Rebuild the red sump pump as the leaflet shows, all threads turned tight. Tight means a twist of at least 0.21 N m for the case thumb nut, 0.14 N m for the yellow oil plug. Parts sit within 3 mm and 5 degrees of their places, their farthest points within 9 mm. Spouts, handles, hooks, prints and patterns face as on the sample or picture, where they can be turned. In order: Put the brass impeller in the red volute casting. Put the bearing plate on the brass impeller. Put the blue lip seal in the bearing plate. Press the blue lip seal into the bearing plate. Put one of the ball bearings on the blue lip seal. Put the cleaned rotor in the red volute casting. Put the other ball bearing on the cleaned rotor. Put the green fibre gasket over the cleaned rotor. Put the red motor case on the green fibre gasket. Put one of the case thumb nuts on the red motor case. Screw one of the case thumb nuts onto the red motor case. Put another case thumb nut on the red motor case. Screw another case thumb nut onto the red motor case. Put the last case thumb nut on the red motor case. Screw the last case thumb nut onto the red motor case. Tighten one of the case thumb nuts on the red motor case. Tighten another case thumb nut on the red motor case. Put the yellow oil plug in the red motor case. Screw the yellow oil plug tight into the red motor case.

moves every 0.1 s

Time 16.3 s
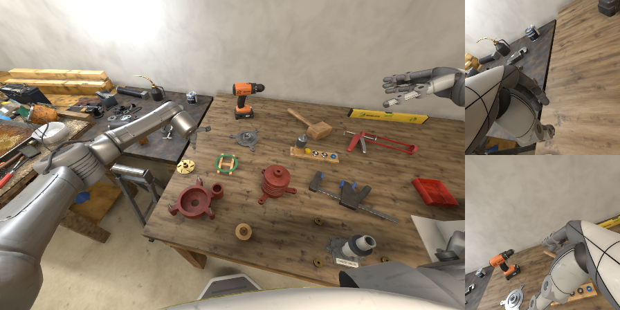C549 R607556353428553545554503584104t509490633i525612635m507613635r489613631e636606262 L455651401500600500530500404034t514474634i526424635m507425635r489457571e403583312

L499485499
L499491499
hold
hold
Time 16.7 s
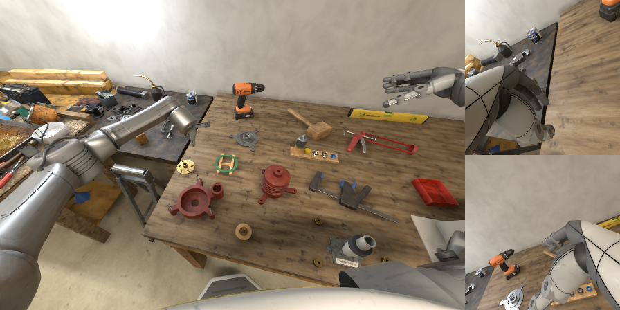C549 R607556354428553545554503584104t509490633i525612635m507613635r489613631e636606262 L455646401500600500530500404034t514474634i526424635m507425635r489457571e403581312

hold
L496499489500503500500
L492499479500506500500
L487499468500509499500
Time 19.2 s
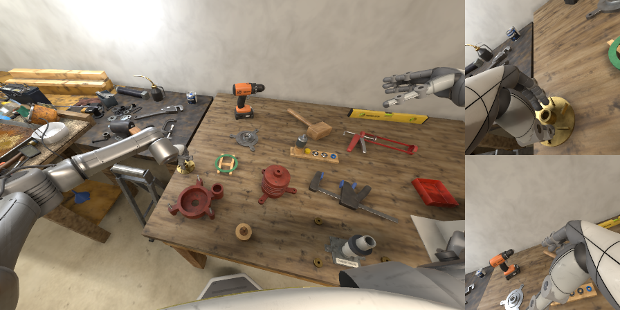C549 R608557354428553545554503584104t509490633i525612635m507613635r489613631e636606262 L445663378500600500504500400034t514474634i526424635m507425635r489457571e383588295

hold
Lt501496500i500502500m500503500
Lt501495500i500503500m500505500
Lt501495500i500503500
Lt501496500i500503500m500505500
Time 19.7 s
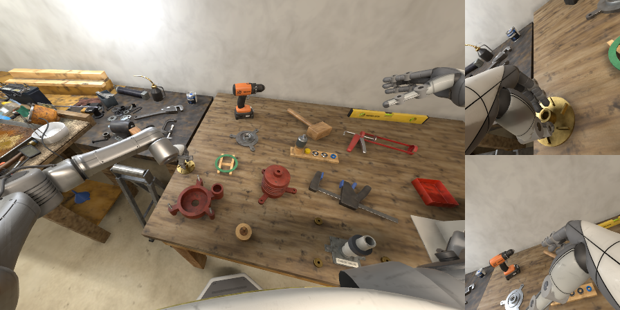C549 R608557354428553545554503584104t509490633i525612635m507613635r489613631e636606262 L445662378500600500504500400026t515470634i526427635m507429635r489457571e383588295

Lt501496500i500503500m500505500
Li500503500m500505500
Lt501496500i500503500m500505500
Lt500501500i500503500m500502500
Li500503501m500500499
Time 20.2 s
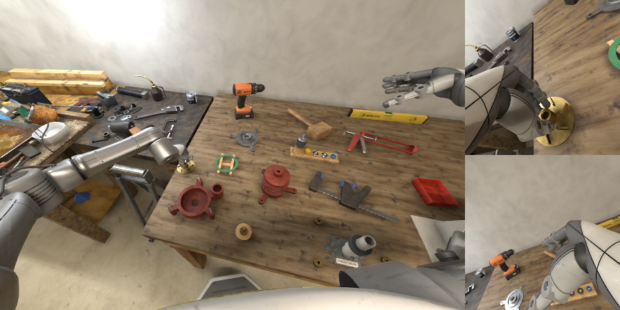C549 R608557354428553545554503584104t509490633i525612635m507613635r489613631e636606262 L445662378500600500504500400018t516467634i526431635m507434636r489457571e383588295

Li500503501
Li500505500
Lt500498500i500502499
Lt501488497i499506498m500505499r500500499
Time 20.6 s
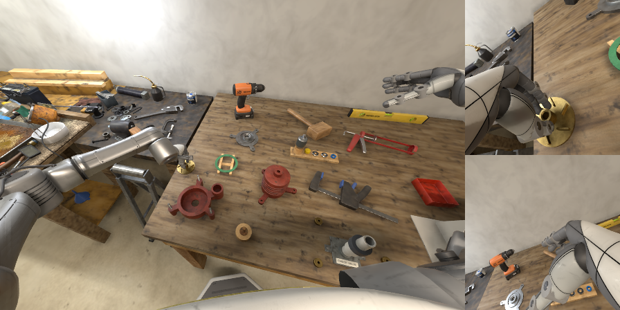C549 R608557354428553545554503584104t509490633i525612635m507613635r489613631e636606262 L445662378500600500504500400019t515469634i526434636m507434635r489457571e383588295

Lt502479494i498509497m500509497r500500497
L499497498t501487496i499507498m500506498
L499493499t501486495i499508497m500506497r500500497
L499488499t501483495i498510497m500507497r500500497
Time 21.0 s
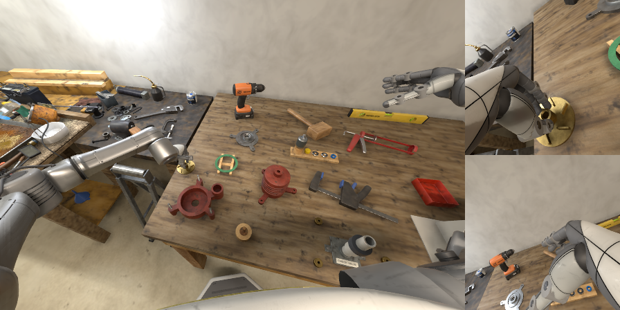C549 R608557354428553545554503584104t509490633i525612635m507613635r489613631e636606262 L445662377500600500504500400015t516466634i526434636m507435635r489457568e382588295

L499482499t501480493i498511496m499509496r500500497
L499480499t502478492i497512496m499510495r500500497
L499482499t502475491i497513495m499511495r500499497e498496501
L500488499t502475490i497513495m500512494r500499497e500500500
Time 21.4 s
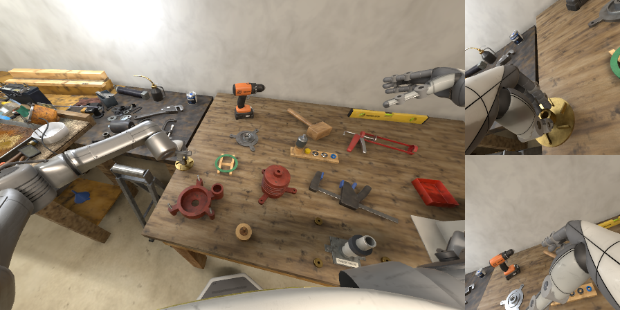C549 R608556354428553545554503584104t509490633i525612635m507613635r489613631e636606262 L445655378500600500504500400014t516465634i526435635m506435635r489456564e381585296

Lt502475490i498514495r500499497e501499501
Lt502475490r500499498
L499498498t502476491
Lt501476491r500498499
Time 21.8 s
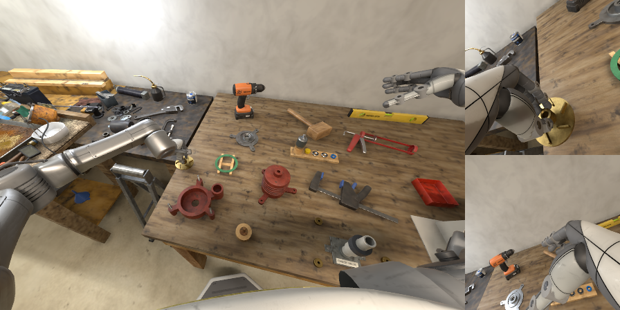C549 R608557354428553545554503584104t509490633i525612635m507613635r489613631e636606262 L445654377500600500504500400013t516464633i527435635m506435635r489455561e381584295

L500493496500502500500t501476491i497513495m500513494
L502485491500505500500t501476490
L505473484501510499500t501476490
L507463477501514499500t501475491
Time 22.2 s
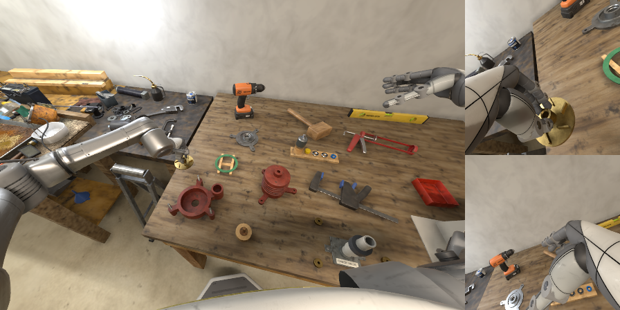C549 R608557353428553545554503584104t509490633i525612635m507613635r489613631e636606261 L447648374500600501496501400013t516464633i527435635m507435635r489453560e377581294

L509458471501517499500t501475491
L511459467501519499500t501476491
L513466463500519499500t501475490
L515478457500519499500t501475490
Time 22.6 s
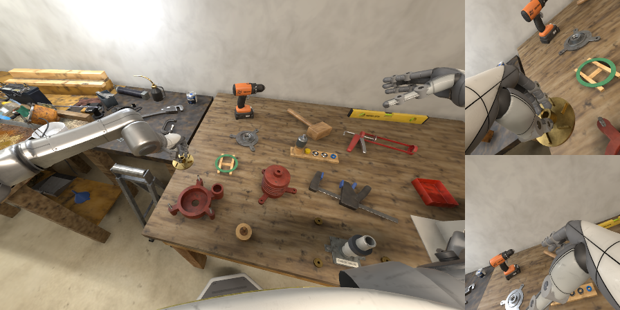C549 R608557354428553545554503584104t509490633i525612635m507613635r489613631e636606262 L451633363501600503473503404013t516465634i527435635m507435635r489453560e369570289

L517489452500519499500t501475490
L518496449500519499500t501475490
L518501448500518498500t501475490
L517504450500517498500t501476490
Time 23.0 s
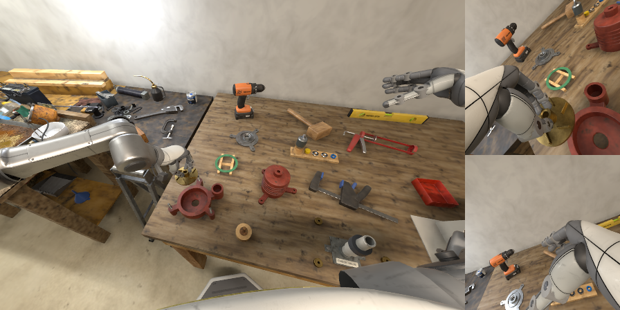C549 R608557354428553545554503584104t509490633i525612635m507613635r489613631e636606262 L458629342503600503447504415013t516464634i527435635m507435635r489453560e364568283

L514511460499514499500t501476490
L508521474499510499500t501476490
L504526486t501476491m499513493
L501527494500502500500t501476491
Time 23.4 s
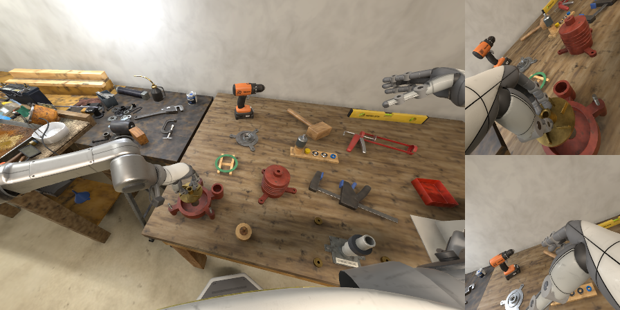C549 R608557354428553545554503584104t509490633i525612635m507613635r489613631e636606262 L463638328505600502433505426013t516465633i527435635m507435635r489453560e363573280

L500524498500501500500t501476491
L500518498t501476491
L499511498t501476491
Lt501475491
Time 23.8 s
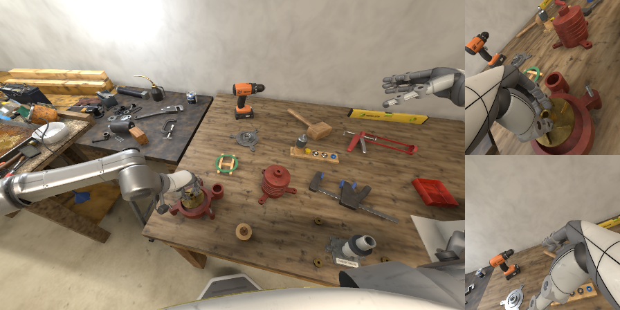C549 R608557354428553545554503584104t509490633i525612635m507613635r489613631e636606262 L463647327505600502432505427013t516465633i527435635m507435635r489453560e364578279

Lt501475491
Lt501475491
Lt501475491
L500501500t501475490
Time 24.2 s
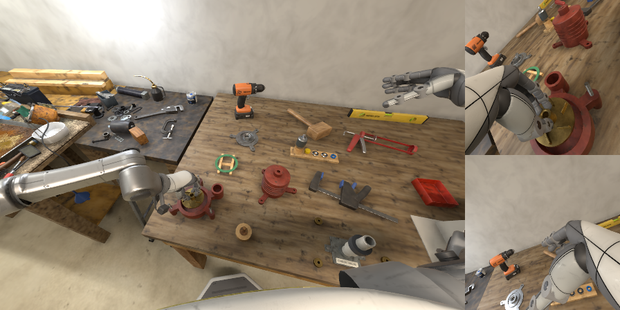C549 R608557354428553545554503584104t509490633i525612635m507613635r489613631e636606262 L463647327505600502432505427013t516465634i527435635m507435635r489453560e364578279

L500507502t501475490
L500513502t501475490
L499517500t501475490
L499517499t501476490m499514493
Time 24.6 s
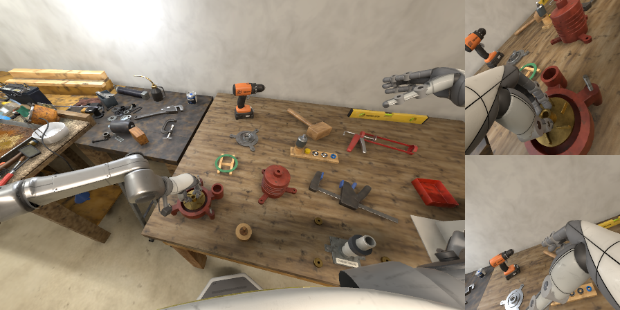C549 R608557354428553545554503584104t509490633i525612635m507613635r489613631e636606262 L463654328505600502432505427013t516465634i527435635m507435635r489453560e365581279

L499516499t501476490
L500513498t501476491
L499509498t501476491
L499505499t501476491
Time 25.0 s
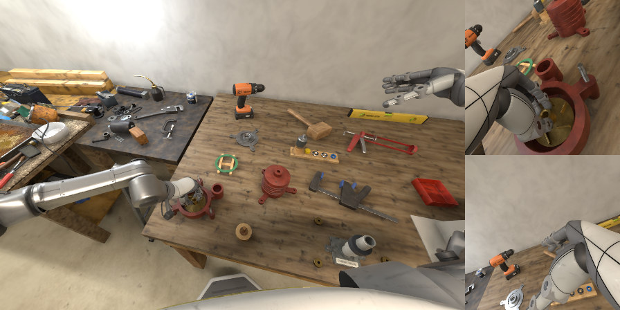C549 R608557354428553545554503584104t509490633i525612635m507613635r489613631e636606262 L463660328505600502432505427013t516464633i526435635m506435634r489453560e366585278

Lt501476491
Lt500476491i497512496
Lt500476491
Lt500476491
L499501499t500488496i499506498m500507497
Lt500501500i500501500m500501500
Li500499500m500499500
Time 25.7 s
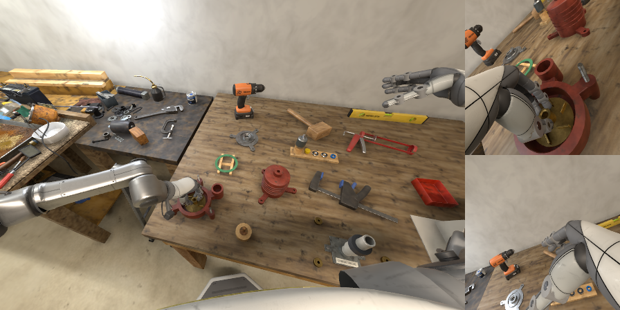C549 R608557354428553545554503584104t509490633i525612635m507613635r489613631e636606262 L463660329505600502432505427015t516466633i527435635m505435635r489453560e366585278

hold
Lt500500499i500499500m500499500
Lt500501500i500499500m500499500
Lt499504500i500495500m500495500
Lt499508500i499490499m501490500r500502505
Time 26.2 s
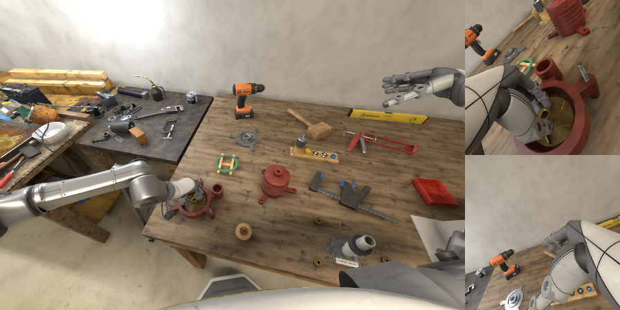C549 R608557354428553545554503584104t509490633i525612635m507613635r489613631e636606262 L463660329505600502432505427020t516468633i527432636m505432635r489453560e366585278

Lt499507500r500503507
Lt499504501i499495500m501495501r500503507
Li500500501r500501506
hold
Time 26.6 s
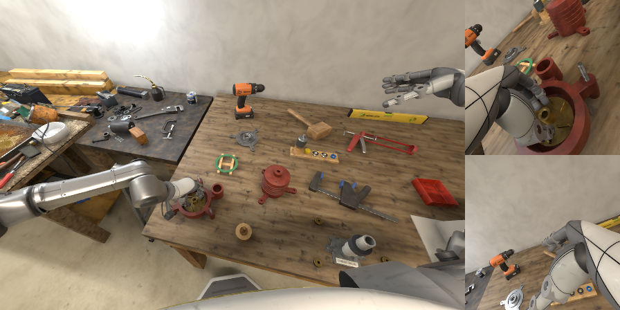C549 R608557354428553545554503584104t509490633i525612635m507613635r489613631e636606262 L463660329505600502432505427035t514474634i526423635m507424635r489456567e366585278

L500495498i500501500r500500503
L500486498
L499477499
L499470499
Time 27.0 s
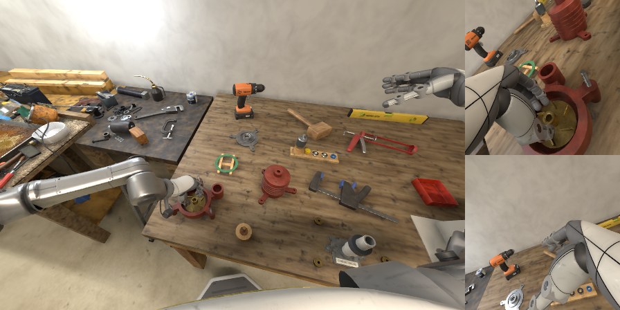C549 R608557354428553545554503584104t509490633i525612635m507613635r489613631e636606262 L463655329505600502432505427034t514474634i526425635m507424636r489457571e365582279

L500471499
L499477499
L499486499
L499494499
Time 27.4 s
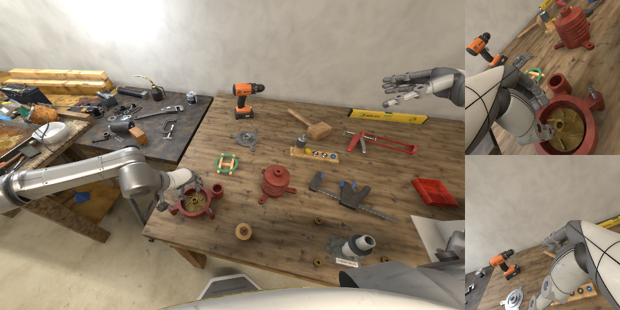C549 R608557354428553545554503584104t509490633i525612635m507613635r489613631e636606262 L463645329505600502432505427034t514474634i526424635m507424636r489457571e364577280

hold
hold
hold
hold
L500500498
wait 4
Rr500491501
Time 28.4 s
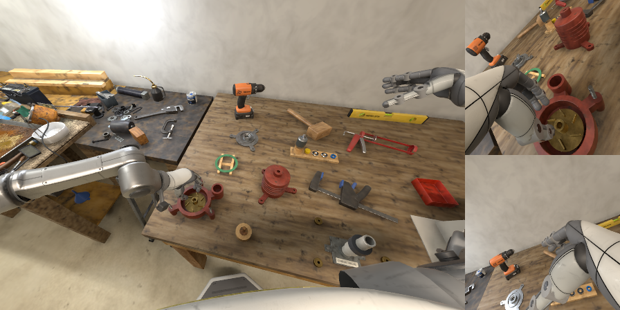C549 R608557354428553545554503584104t509490633i525612635m507613635r489613631e636606262 L463645328505600502432505427034t514474634i526424635m507424636r489457571e364576280

Rr499460495
Ri501500500r500434467
Rr500443446
Rr502471450
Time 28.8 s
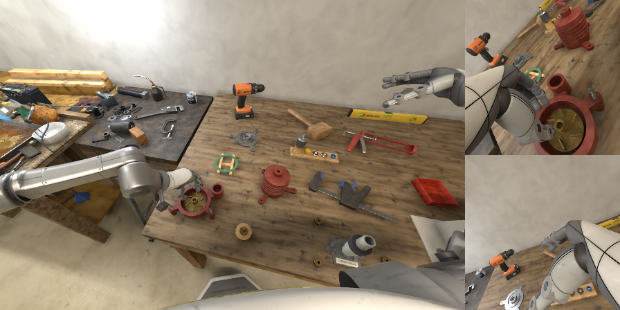C549 R608557354428553545554503584104t509490633i526612635m507613635r488549602e636606262 L463645328505600502432505427034t514474634i526424635m507424636r489457571e364576280

Rr501494473
hold
Rr500500495
R496502501500499499500t501505501i500496501m500497500 L495497501499497499500
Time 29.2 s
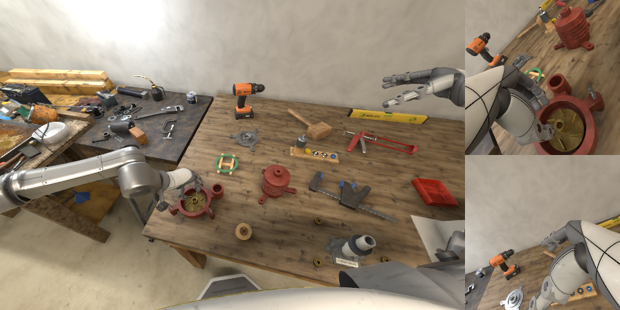C549 R608557354428553545554503584104t509490633i526612635m507613635r489543575e636606262 L463645328505600502432505427034t514474634i526424635m507424636r489457571e364576280

R490508506499497497500t501509501i500493501m500493500 L487492504498492496500
R483515514498495494500t502511500i500490500m500490500 L479487506498488494500
R475522521498493492500t502510500i500490500m500489500 L474484507497486493500
R471527525497492491500t502509500i500491499m500489500 L473482508496484492500
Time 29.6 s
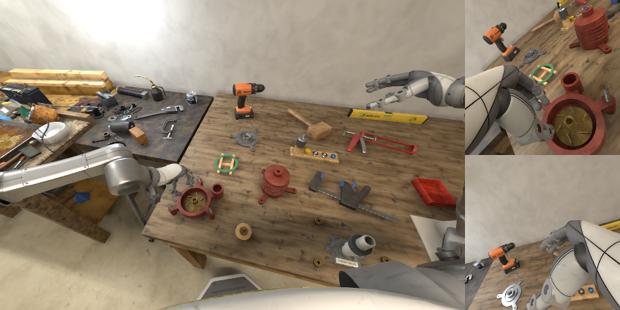C549 R601564360429560538548501588084t511502634i526601636m506603635r489543572e635606265 L456640331512599500445506417034t514474634i526424635m507424636r489457571e359573274

R469529526497492490500t502510500i500491500m500489500 L472482509496484492500
R469530527497491490500t502511500i500490500m500489500 L472483509496484492500
R468530528497491490500t502511500i500489500m500489500 L472482508497483492500
R468530527497491490500t500505500i500497500m500497500r500500499 L472483508497484492500
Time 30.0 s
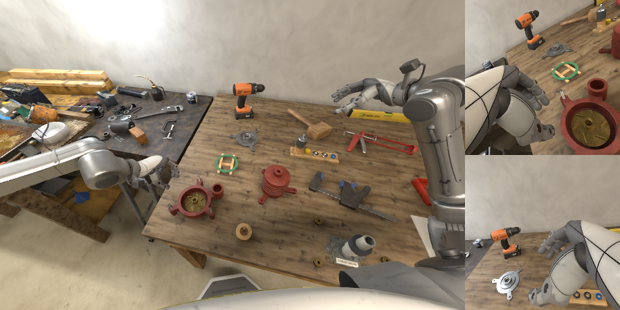C549 R588578372435572525535500594059t513514634i526589636m506589635r489543572e633604274 L445632335525597498469506405034t514474634i526424635m507424636r489457571e353566264

R468530527497491489500t502525496i499487499m500487498r500500497 L473482508497484492500
R469530527497492489500t500499500i500498500m500498500r500500499e484499530 L473482507498484492500
R469530527498492490500t500499500i500497500m500497500r500500501 L472483507499484492500
R468531527498491490500 L472483507500483491500
